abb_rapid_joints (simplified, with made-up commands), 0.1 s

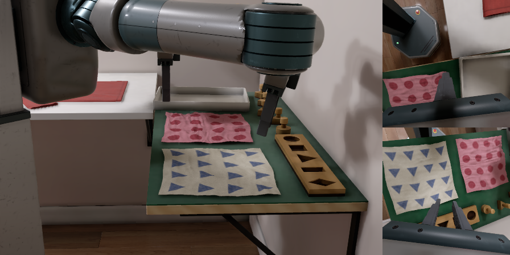R joints 42 92 -45 128 -80 76 -83, 395 -426 95, 4 26 -96, 88 45 16, 38. L joints 92 21 -99 121 -93 81 -121, 456 24 61, 0 0 -100, 67 75 0, 0. Torso joints 624. Base. Camera -463 -1085 466, 64 69 -33, 73 -68 1
T_ROB_R: MoveAbsJ [42.1,91.8,-45.4,128.2,-80.2,75.6,-82.7], v10, fine, tool0;
T_ROB_R: g_MoveTo 38.1;
T_ROB_L: MoveAbsJ [92.3,20.7,-99.2,121.3,-92.6,81.4,-121.2], v10, fine, tool0;
T_ROB_L: g_MoveTo 0.0;
Set_torso [623.9];
Set_base [0.0,0.0,0.0];

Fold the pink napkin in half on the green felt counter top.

T_ROB_R: MoveAbsJ [43.9,87.8,-44.9,128.9,-80.5,78.8,-81.6], v200, fine, tool0;
T_ROB_L: MoveAbsJ [92.3,20.7,-99.3,121.3,-92.7,81.4,-121.2], v10, fine, tool0;
Set_base [-0.1,-0.1,0.0];
